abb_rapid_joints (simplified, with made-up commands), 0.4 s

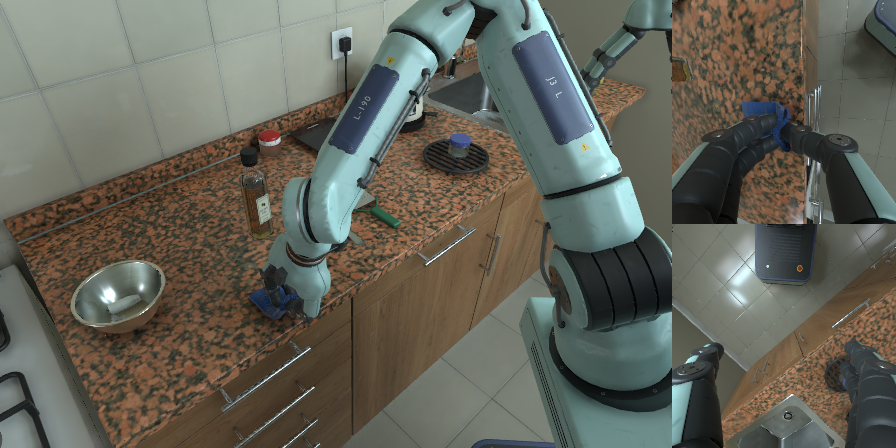R joints -36 31 1 79 -47 99 -79, 531 23 297, 0 0 -100, 0 100 0, 152, tips 0 -92 177, 15 90 178, -15 90 178. L joints 6 35 -102 131 65 64 -129, 154 671 52, 25 25 -93, -66 -66 -36, 0, tips 0 7 176, 15 -16 178, -15 -16 178. Torso joints 527. Camera -369 538 658, 77 7 -63, 7 -100 -2
T_ROB_R: MoveAbsJ [-36.1,31.3,0.7,79.2,-46.7,98.7,-79.3], v10, fine, tool0;
T_ROB_R: g_MoveTo 152.3;
T_ROB_R: Set_thumb [0.0,-91.8,176.7];
T_ROB_R: Set_index [15.2,90.1,178.2];
T_ROB_R: Set_middle [-15.2,90.1,178.2];
T_ROB_L: MoveAbsJ [5.8,35.4,-102.2,131.3,65.2,63.6,-128.5], v10, fine, tool0;
T_ROB_L: g_MoveTo 0.0;
T_ROB_L: Set_thumb [0.0,6.6,176.1];
T_ROB_L: Set_index [15.2,-15.6,178.0];
T_ROB_L: Set_middle [-15.2,-16.0,177.5];
Set_torso [527.4];

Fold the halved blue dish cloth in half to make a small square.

T_ROB_R: MoveAbsJ [-36.1,31.3,0.8,79.3,-46.6,98.5,-79.3], v10, fine, tool0;
T_ROB_L: MoveAbsJ [8.3,44.5,-100.6,113.3,39.5,74.5,-102.3], v200, fine, tool0;
T_ROB_L: g_MoveTo 0.4;
T_ROB_L: Set_thumb [0.0,0.3,173.4];
T_ROB_L: Set_index [15.2,-10.2,176.6];
T_ROB_L: Set_middle [-15.2,-11.6,176.3];
